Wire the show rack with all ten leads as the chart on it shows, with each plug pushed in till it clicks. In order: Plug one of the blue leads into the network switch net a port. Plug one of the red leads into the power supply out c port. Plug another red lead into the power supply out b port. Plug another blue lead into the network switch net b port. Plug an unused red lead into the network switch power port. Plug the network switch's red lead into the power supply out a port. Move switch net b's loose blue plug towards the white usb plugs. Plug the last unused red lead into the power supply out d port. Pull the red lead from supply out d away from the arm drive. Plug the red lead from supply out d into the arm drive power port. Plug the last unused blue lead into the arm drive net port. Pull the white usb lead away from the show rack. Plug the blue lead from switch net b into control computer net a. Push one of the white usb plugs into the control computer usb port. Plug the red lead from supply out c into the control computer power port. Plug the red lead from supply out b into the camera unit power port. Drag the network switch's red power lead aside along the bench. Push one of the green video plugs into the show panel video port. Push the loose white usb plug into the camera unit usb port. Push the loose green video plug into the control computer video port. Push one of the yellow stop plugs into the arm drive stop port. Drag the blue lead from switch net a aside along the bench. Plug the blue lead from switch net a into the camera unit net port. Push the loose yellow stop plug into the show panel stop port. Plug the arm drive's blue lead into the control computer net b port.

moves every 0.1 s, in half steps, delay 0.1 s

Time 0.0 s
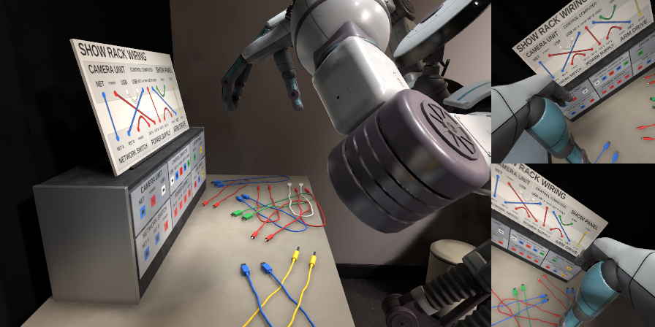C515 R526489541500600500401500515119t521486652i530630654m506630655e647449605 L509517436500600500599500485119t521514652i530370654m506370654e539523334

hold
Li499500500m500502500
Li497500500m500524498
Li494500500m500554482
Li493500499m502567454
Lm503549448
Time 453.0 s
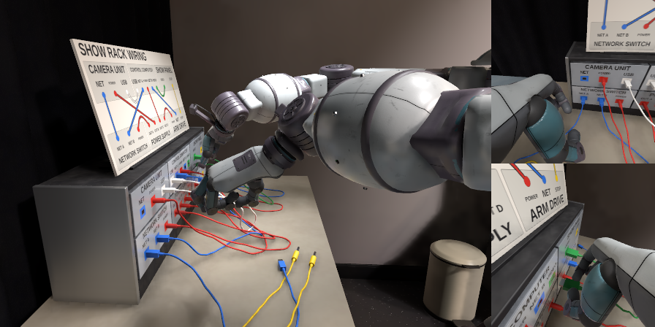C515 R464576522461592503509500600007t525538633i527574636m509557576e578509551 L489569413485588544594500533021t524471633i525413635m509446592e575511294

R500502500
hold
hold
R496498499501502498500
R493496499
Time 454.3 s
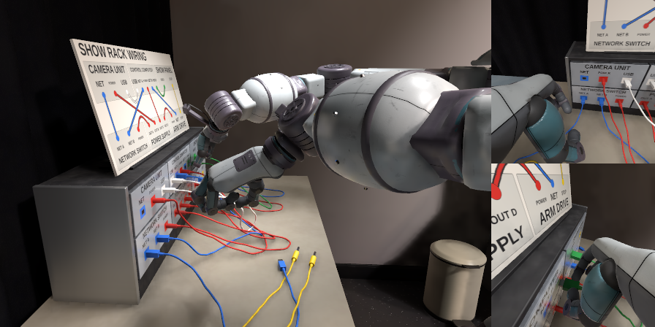C515 R460576522462593506509498600007t525538633i528574636m509557577e575510547 L490569413485588544594500533021t524471633i525413635m509446592e575511294

R494500501500504500500t502513495i502486492m500499501
R493500499500506500500t502515494i502484490
R491502498500508500500t503518492i503481488
R490502497500508500500t504520491i504479487
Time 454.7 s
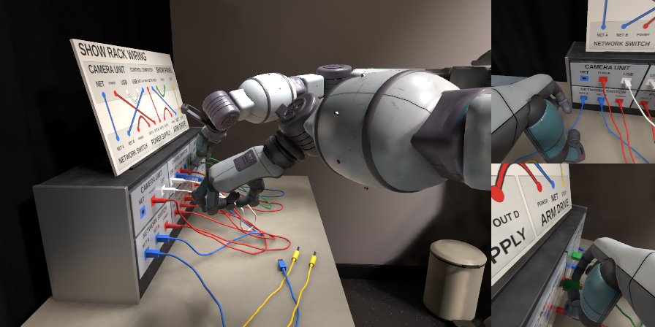C515 R459575522462592507512497599006t524538633i527574636m509556578e574510546 L490569413485588544594500533021t524471633i525413635m509446592e575511294

R486502499t505523489i505477485
R484502500t505525487i506475483
R483502502
R482502501
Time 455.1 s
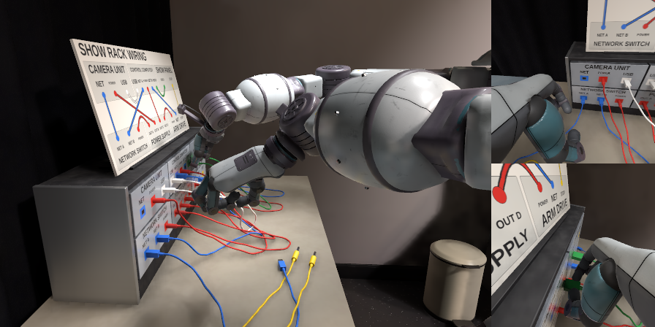C515 R458575522462592508515497599006t524538633i527574636m509556578e572510543 L490569413484588544594500533021t524471633i525413635m509446592e575511294

R482502501
R482502501t504525487
R479502501e490492484
Re490494487
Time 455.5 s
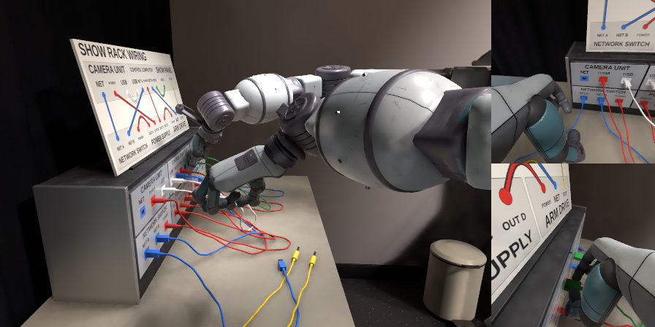C515 R457575522462592509515497599006t522539633i527574636m509556578e572511542 L490569413484588544594500533021t524471633i525413635m509446592e575511294

hold
R496504502
hold
hold
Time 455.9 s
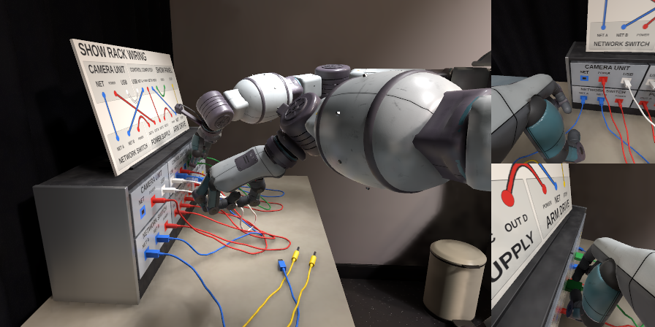C515 R457575522462592509515497599006t521539633i527574636m509556578e572510543 L490569413484588544594500533021t524471633i525413635m509446592e575512294

hold
hold
hold
R497502500500500500500
hold
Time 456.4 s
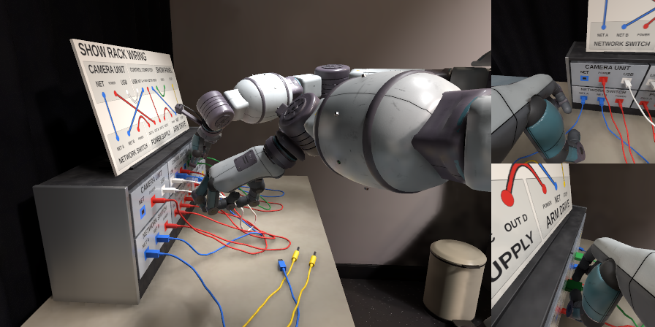C515 R457575522462592509515497599006t521539633i527574636m509556578e572510543 L490569413484588544594500533021t524471633i525413635m509446592e575512294

hold
hold
R500500500500500500500
hold
hold
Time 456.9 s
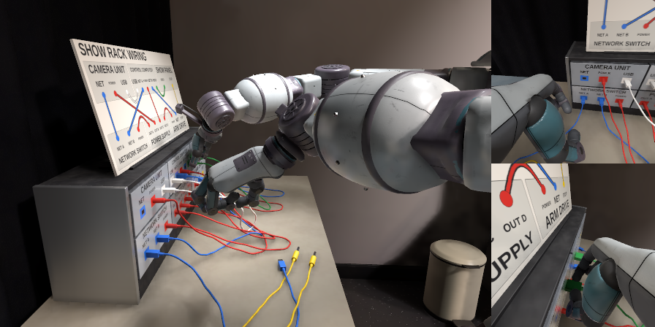C515 R457575522462592509515497599006t521539633i527574636m509556578e572510543 L490569413485588544594500533021t524471633i525413635m509446592e575512294

hold
Rt504520490i504480488 L500500490
Rt501507498i501493497 L500500477
Rt500499500i499500500 L499500456
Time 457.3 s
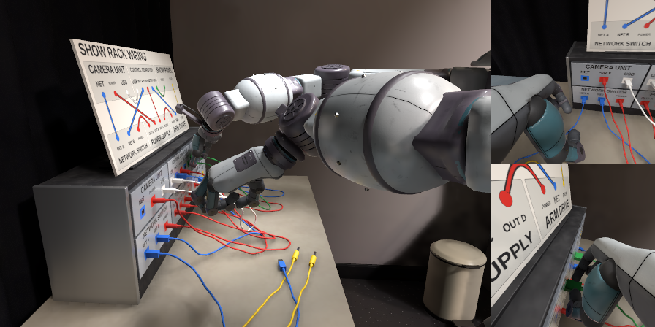C515 R457575522462592509515497599006t521539633i527574636m509556578e572510543 L490569411485588544594500533021t524471633i525413635m509446592e576512294

Ri499501500 L498502438
Rt500499500i500501500 L499502418e553496450
L498502409e559494448
Rt501498500i500501500 L499500418e554498454
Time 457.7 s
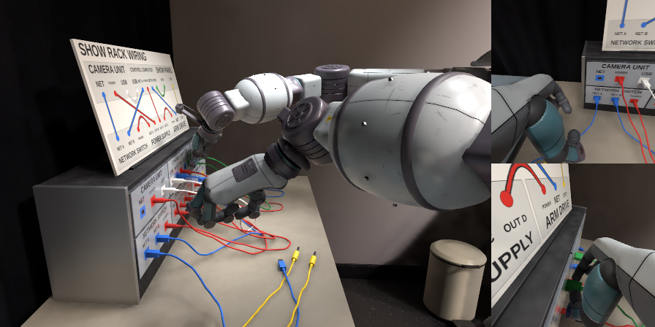C515 R457575522462592509515497599008t521537633i526576637m509556578e572510543 L489570397484588544594500533021t524471633i525413635m509446592e584512285

R500498500500498497500t501494500i499506499m500500502 L501502432e543500465
R507490501500496497500t502493500i499510498m500499507 L500502454
R516470500500490500500t502499500i500504499 L498498473
R536454493500470500500t502499501i500503500m500500507e544464558
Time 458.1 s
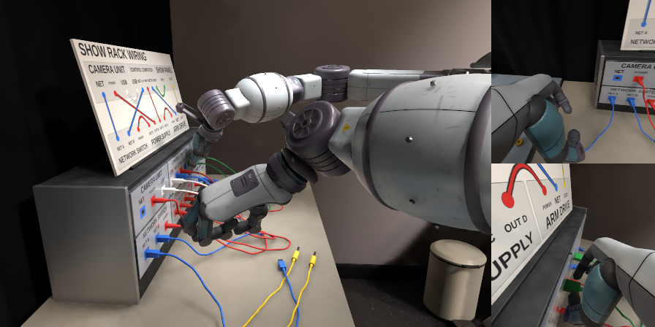C515 R458573522462592508513497599018t522531633i526583635m509555583e572510544 L489570384485588545594500533021t524471633i525413635m509446592e594512277

R561450482500448500500t501497500i499503500m500500507e570464589 L502500497
R578454470499434502500t501492500i499507500m500500507e594472607
R586476459497424500500t499490505i498509501e602490606
R584486452496420502500t498489511i498510507e603492595
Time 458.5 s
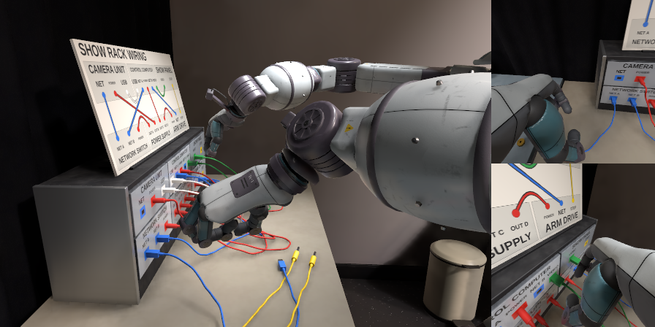C515 R471564516462592493474497596024t524527633i525588635m509555591e586504560 L490570383485588544594500533021t524471633i525413635m509446592e595512276

R582496448496418502500t496490515i497509511 Le499502502
R582502445494418501500t499490514i498511516e597512574
R583510443496418499500t502494509i499508512e588516562
R576500440494418501500t502498504e577508548 Le499496502
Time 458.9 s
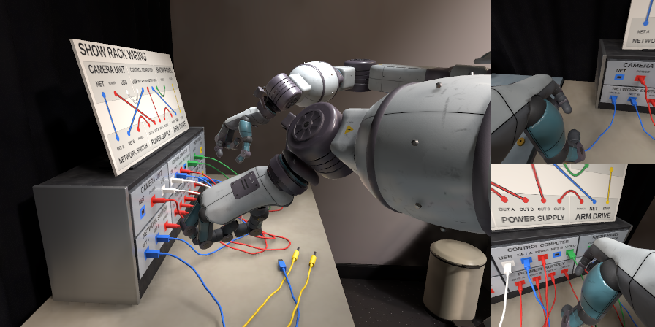C515 R489564503473592471424498565045t521513650i522602651m509555592e606504578 L489570383485588544594500533021t524471633i525413635m509446592e595512276

R573512438493418499500i500500502e559508534
R564514436493420499500t499500501e539504521
R561528433496422499500e517500508
R551526436494428501500 Le501504498
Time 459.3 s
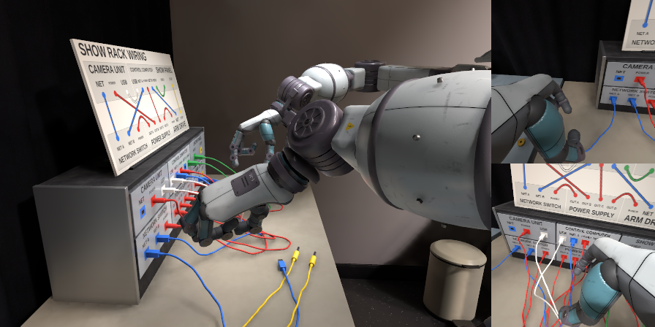C515 R505566489495591459401499511047t522512653i522604654m509555592e618505585 L490569383484588544594500533021t524471633i525413635m509446592e595511277

R544530438494432498500e485508493
R541534438495434496500
R538526436496434499500
R541538435497432498500
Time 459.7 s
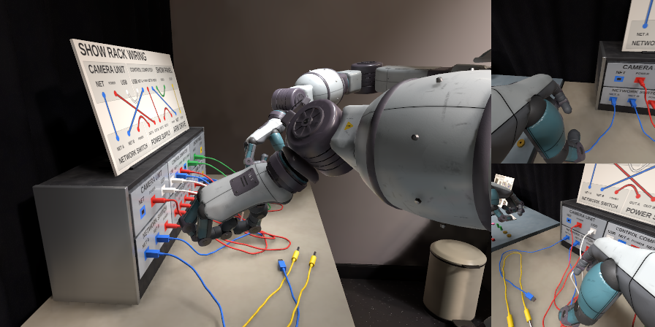C515 R515572476516590460408500462047t522512653i522604655m509555592e615506584 L489569383484588544594500533021t524471633i525413635m509446592e595511277

R537544427497428498500
R533554419497422495500e415560440
R526562416497420495500e400558420
R519566415498420496500e395558404
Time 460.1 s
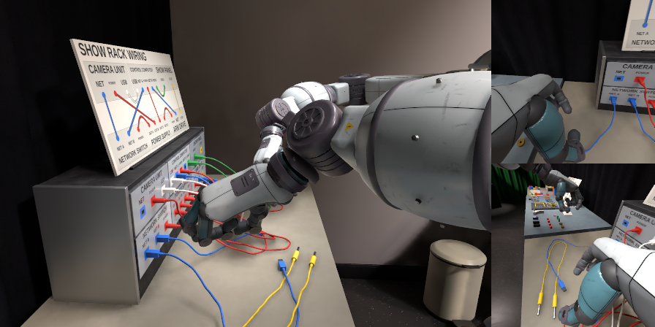C515 R524582461536589474441500419047t522512653i522604655m509555592e602517575 L489570383485588544594500533021t524471633i525413635m509446592e595512277

R512570417500420497500e395558388
R508570422500424497500e399554376
R507564434500436497500e419542387
R505550445501448498500
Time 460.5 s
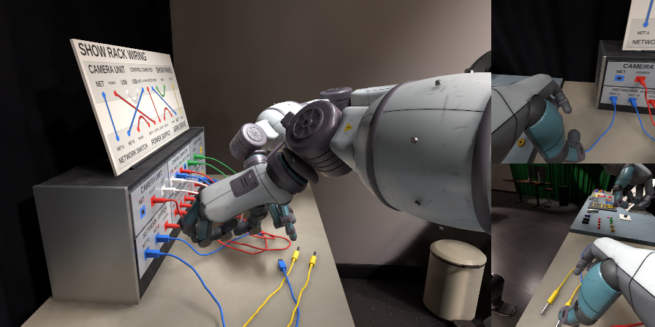C515 R527596445547588496494499400047t522512653i522604655m509555592e580529553 L489570383485588544594500533021t524471633i525413635m509446592e595512277

R504536463501466498500
R504522475501482498500
R502512488502492501500
hold
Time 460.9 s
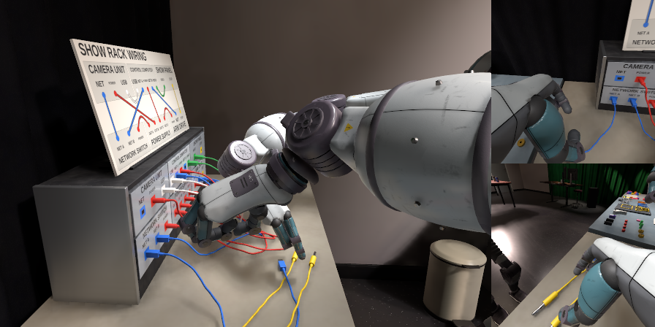C515 R528603438547588507516500401047t522512653i522604655m509555592e571535537 L489570383485588544594500533021t524471633i525413635m509446592e595512277

R499500502500500500500
hold
R500500500
R504502498500494500500
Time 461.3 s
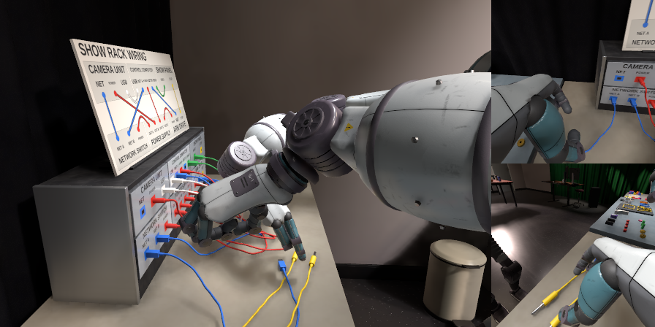C515 R528603438547588507517499401047t522512653i522604655m509555592e570535537 L489570383485588544594500533021t524471633i525413635m509446592e595512277

R510504497500486500500
R512506497502472501500
R514504496502460501500e476492456
R513504493500452503500e471492444
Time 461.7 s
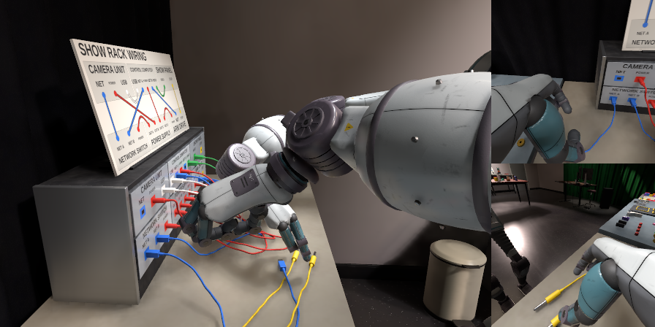C515 R530604438545588514531500405047t522512653i522604655m509555592e569536534 L489570383485588544594500533021t524471633i525413635m509446592e595512277

R511504493500448503500e472494439
R512504494502448501500e475496442
R514504496502448501500e478494444
R514504496500448500500e479494445 L500500500
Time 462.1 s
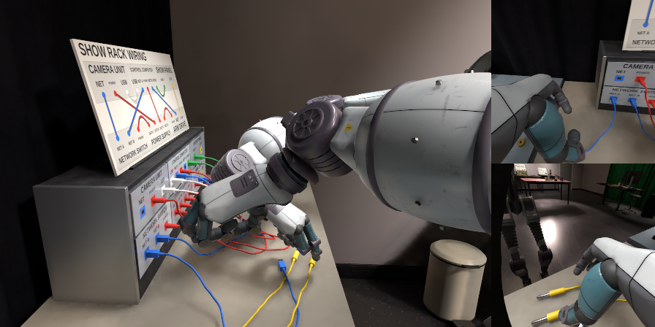C515 R532605438535589529564500423047t522512653i522604655m509555592e564534522 L489570383485588544594500533021t524471633i525413635m509446592e595512277

R514502496500448500500e483492451
R515504497502448501500e485492455
R518506496500450503500e487492462
R527510498499462502500e495496483
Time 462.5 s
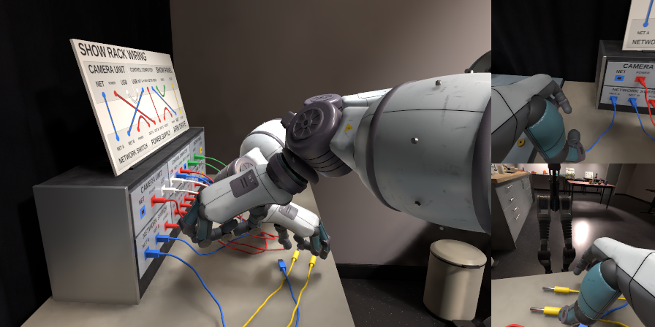C515 R535606438522590539588500452047t522512653i522604655m509555592e560533512 L489570383485588544594500533021t524471633i525413635m509446592e595512277

R536514500500476500500
R540516501
R540520498
R526528500
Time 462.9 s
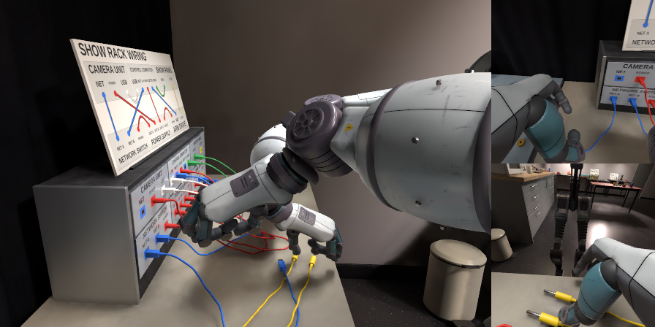C515 R543609438515590541594500466047t522512653i522604655m509555592e560534512 L489570383485588544594500533021t524471633i525413635m509446592e595512277

R509534502
R487526507e499506494
R468512511500500500500
R467502510
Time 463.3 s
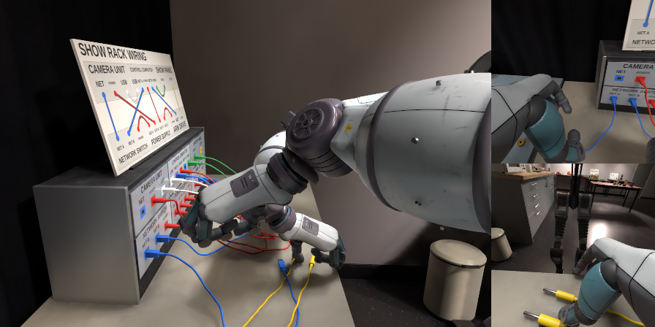C515 R542614439515590541594500466047t522512653i522604655m509555592e561537512 L489570383485588544594500533021t524471633i525413635m509446592e595512276

R479504507
R489502504t499499500
hold
hold
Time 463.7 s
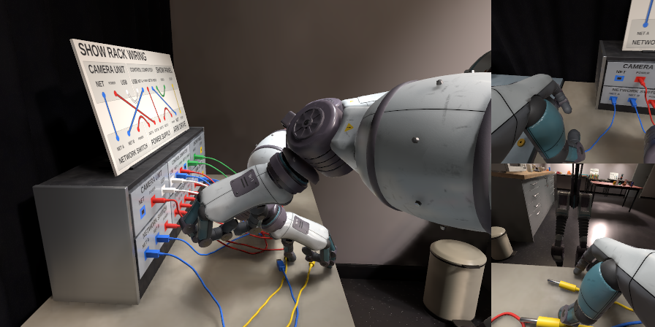C515 R538615440515590541594500466046t522513653i522604655m509555592e560536510 L489570383485588544594500533021t524471633i525413635m509446592e595512276

Rt498498500
hold
Rt499499499i500498497
R502502501t499503493i500495491
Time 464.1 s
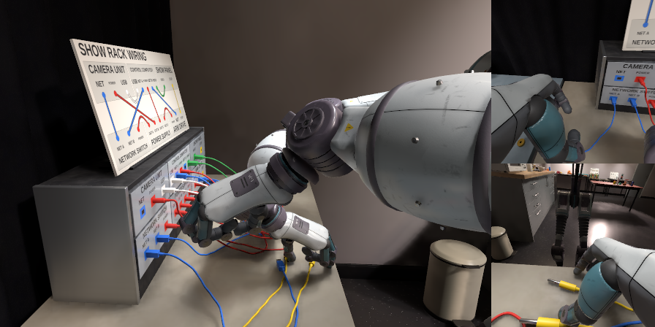C515 R538615440515590541594500466047t522512653i522604654m509555592e560536510 L489570383485588544594500533021t524471633i525413635m509446592e595512277

R504502501t501508486i502492486
R506504502t502511481i502492484
R506504502t502508486i502491489
R509508502t501508493i502491495
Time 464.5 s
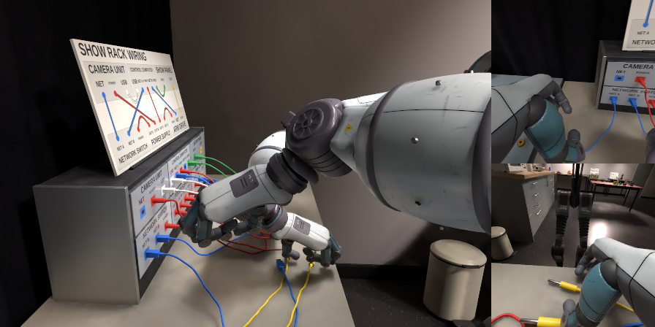C515 R539615440515590541594500466029t524524635i524592636m509555592e560537511 L489570383485588544594500533021t524471633i525413635m509446592e595512276

R507510501t500507498i501490499
R506512502t500508500i501495500
R504514501t500503500i500496498
R503516500t502511496i503486494m500500497
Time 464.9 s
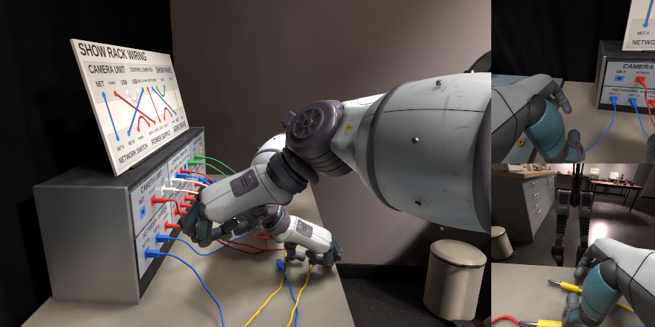C515 R541618441515590541594500466017t524532634i526583635m509555592e561539512 L489570383485588544594500533021t524471633i525413635m509446592e595512276

R500514500t500499499i500499500m500500501
R500512500t500501500
R500510500
R500508500499498502500
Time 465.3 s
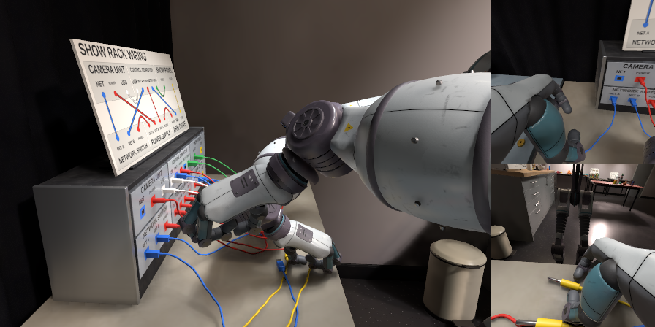C515 R541620441515590541594500466013t525534632i526581634m509555593e561540511 L489570383485588544594500533021t524471633i525413635m509446592e595512276

hold
Rt499502501i500498501
Rt499504501i500497501
hold
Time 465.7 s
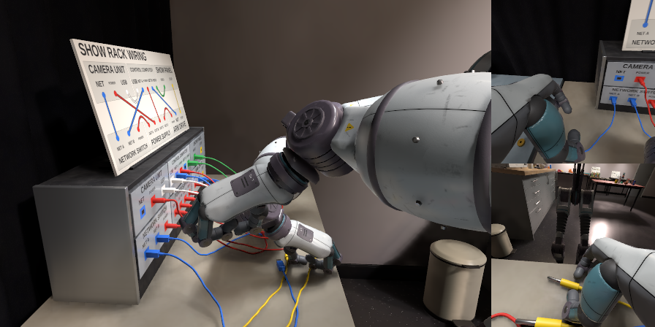C515 R541620440514590541594500466011t525536633i526580635m509555593e561540511 L489570383485588544594500533021t524471633i525413635m509446592e595512277

Ri501496501
Rt499502501i501496501
Ri500496501
Rt499502500i500496500
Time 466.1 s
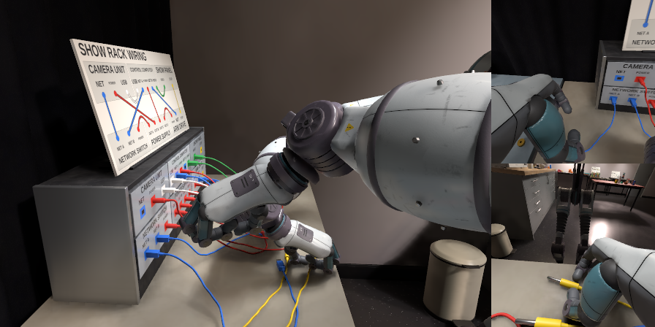C515 R541620440514590541594500466007t526538633i527576635m509555593e561540511 L489570383485588544594500533021t524471633i525413635m509446592e595512276

R502510501t498503500i500495500
Rt498503500
Rt498503501i500496501
Rt499503499i500497499m500500499
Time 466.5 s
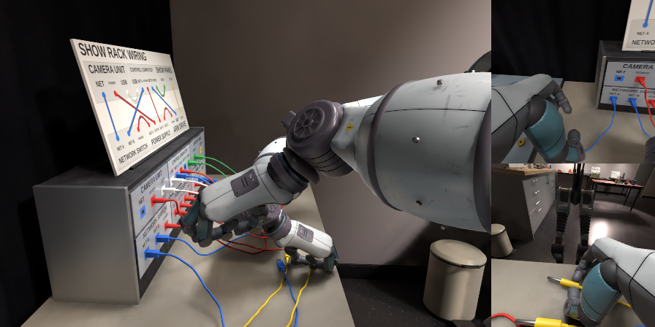C515 R541620440514590541594500466002t525540632i527571635m509555593e561540511 L490570383485588544594500533021t524471633i525413635m509446592e595512277

Rt500513494i502488493m500500496
Rt502522488i504480486
Rt503523488i505479486m500500496
Rt503524488i505478486m500500496
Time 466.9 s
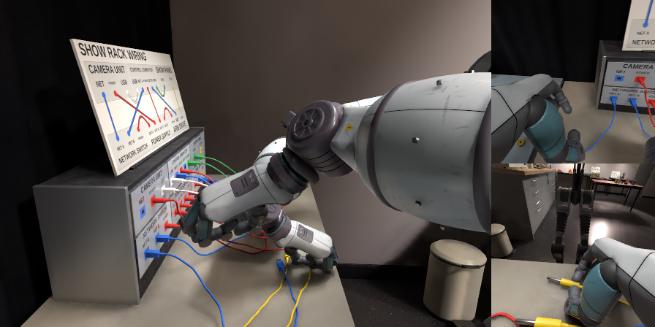C515 R541620440514590541594500466000t525543631i528569634m509555590e561540511 L489570383485588544594500533021t524471633i525413635m509446592e595512277

R502506501501500498500m500500496
Rm500500496e500496497
Rm500500496
hold
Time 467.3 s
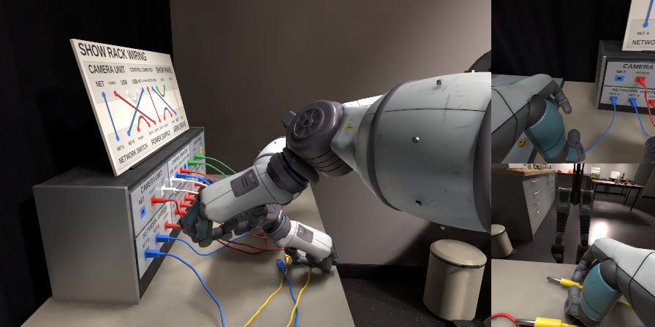C515 R541620440515590541594500466000t525543632i527569634m509555585e561539511 L489570383485588544594500533021t524471633i525413635m509446592e595512276

Rm500500496
R502504501
R502496501m500500497
R502484501
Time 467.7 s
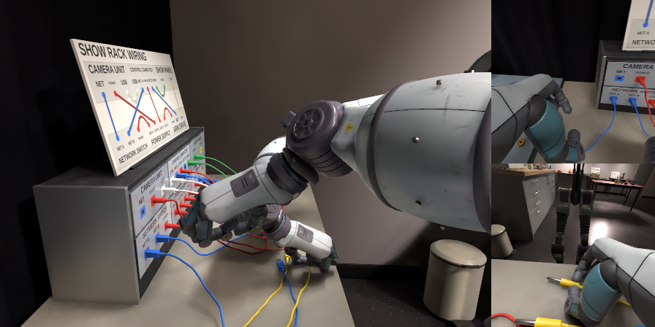C515 R541620440515590541594500466000t525543632i527569634m509555580e561539511 L489570383485588544594500533021t524471633i525413635m509446592e595512277

R503458510t503522488i505478486m500501498
R505430522t502519490i504482488m500501498e501460534
R509426553t501515492i503485491m500501497e510452559
R516446589t501511495i502488494m500501498e526462587
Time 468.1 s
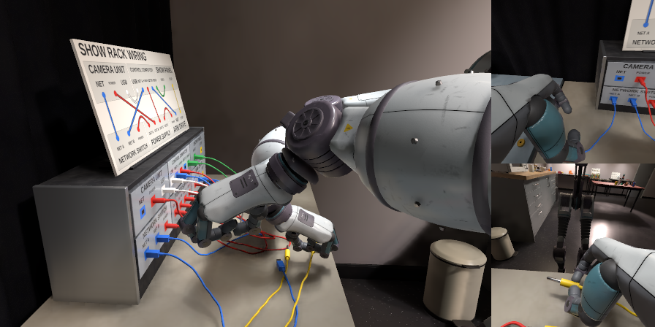C515 R542609444514590541594500467000t525543632i527569635m509556578e561535515 L489570383485588544594500533021t524471633i525413635m509446592e595512276

R520470616t502514493i503486492e537464601
R522490627t502517491i502484490m500500501e541452599
R521498629t503520490i502481488e547458596
R522502627t504523487i496481487m500499502e553476593
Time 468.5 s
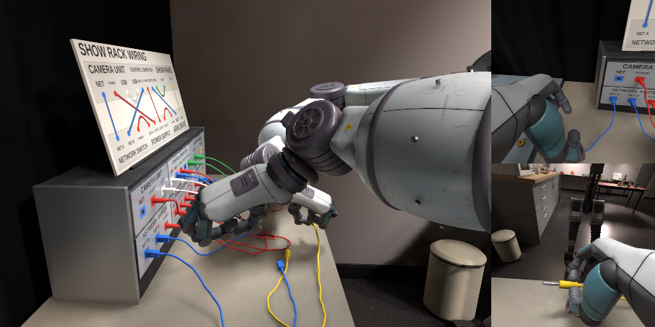C515 R547604472514590541594500467000t523543633i531568634m509556577e571523540 L489570383485588544594500533021t524471633i525413635m509446592e595512277

R523504628t506525485i501478485e559488590
R523502628e563490585
R519500627e565488579
R513500628e564490571
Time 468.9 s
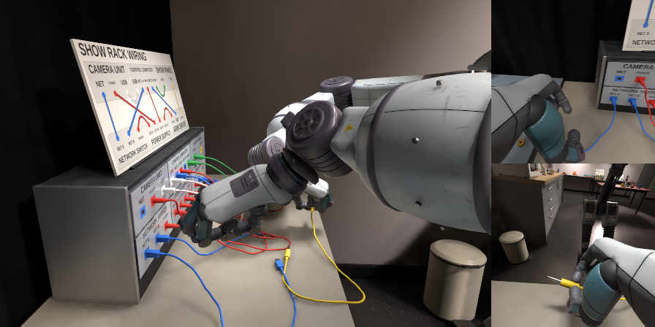C515 R551604496515590541594500466000t523543633i528569635m509556578e581521555 L489570383485588544594500533021t524471633i525413635m509446592e595512276

R507498620503518500500e565490567
R498496606501548498500e567496563
R488494593500570500500t506523487i505479486e566500558
R484496584500580500500t505519489i504482488m500501499e566502552
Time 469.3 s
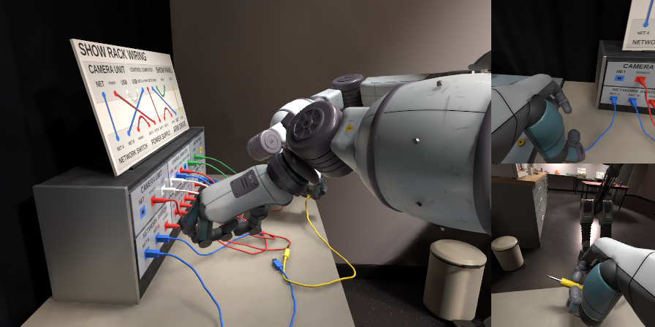C515 R553603520524590536584499445000t524543633i527569635m509556578e595519570 L489570383485588544594500533021t524471633i525413635m509446592e595512276

R485496577500582500500t505521488i504481487e570504550
R484494572500582500500t505523486i505479485e574506548
R484494569500584500500t505524486i505478485m500499501e578512547
R485496567499584502500i505478484e584508546
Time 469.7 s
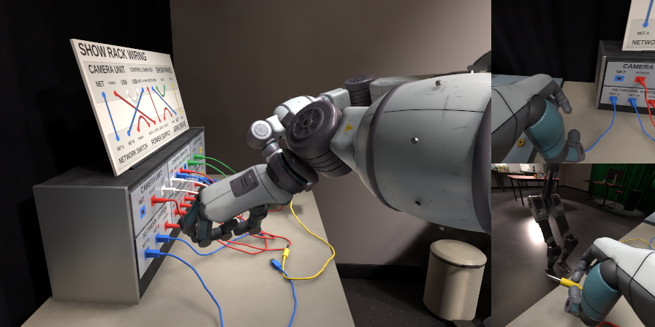C515 R550602537543589513529500404000t525543633i527569635m509556578e614521583 L489570383485588544594500533021t524471633i525413635m509446592e595512276

R487496568499584502500e588500544
R488496567499584502500e592496542
R489494563499584502500e599496540
R487494561499584502500e599494536
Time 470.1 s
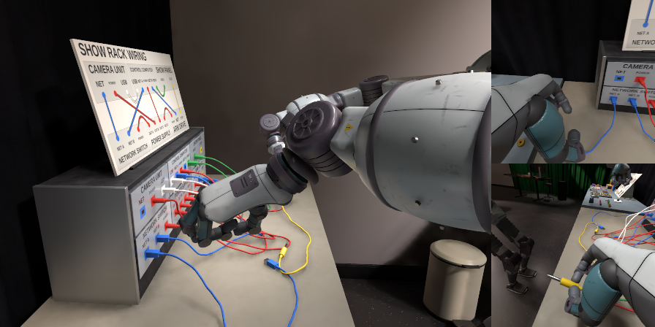C515 R547601550543589486468501405000t525543633i527569635m509555579e633520592 L489570383485588544594500533021t524471633i525413635m509446592e595512276

R484492559500584503500e603490531
R481494556500584503500e600490526
R475494551499584504500e593488521
R467494545499584504500
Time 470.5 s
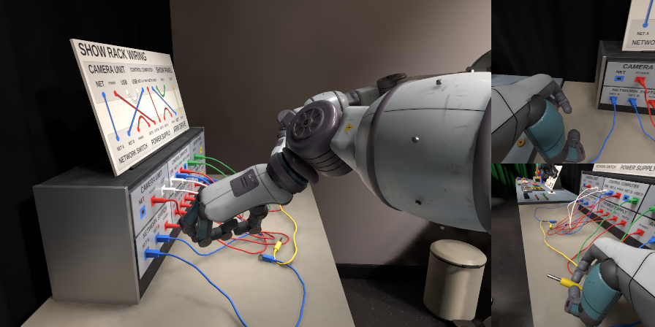C515 R543600560530590467423502436000t525543633i527569635m509555579e648519597 L489570383485588544594500533021t524471633i525413635m509446592e595512276

R463492534500580503500
R463494524500574503500
R462494516500568503500
R465494508500556503500
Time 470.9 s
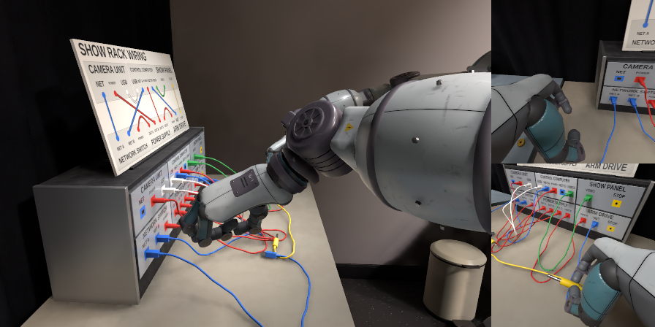C515 R533598568504590456400502494000t525543633i527569635m509555579e664517599 L489570383485588544594500533021t524471633i525413635m509446592e595512276

R469496504500546503500
R472498500500542503500
R473496499500542503500
R472496496502540501500
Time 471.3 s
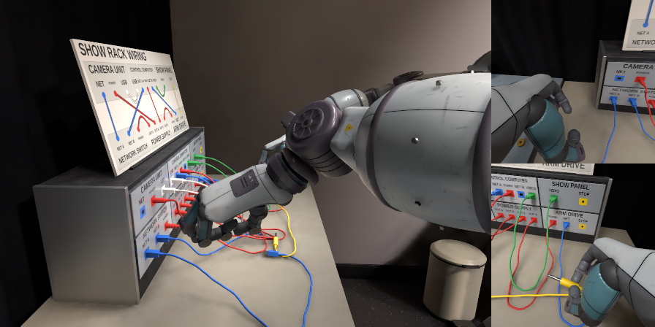C515 R526598569489590457404501527000t525543633i527569635m509555579e666517599 L489570383485588544594500533021t524471633i525413635m509446592e595512276

R471496495502540501500
R471498495502540501500
R471498495502540501500
R464498494502546501500
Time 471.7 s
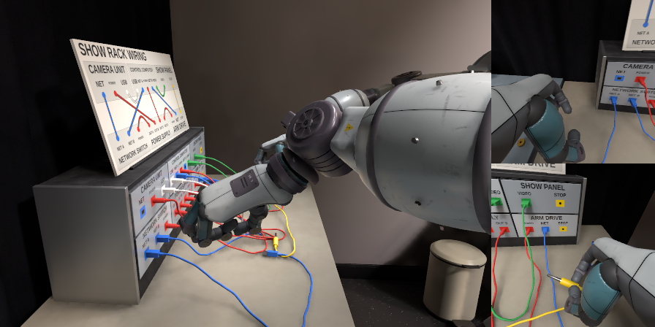C515 R521597570478590462414501551000t525543633i527569635m509555579e664517599 L489570383485588544594500533021t524471633i525413635m509446592e595512276

R458496495503556500500e449516493
R451496494501562498500e430526488
R441500494500570500500e405526481
R431500494503580500500
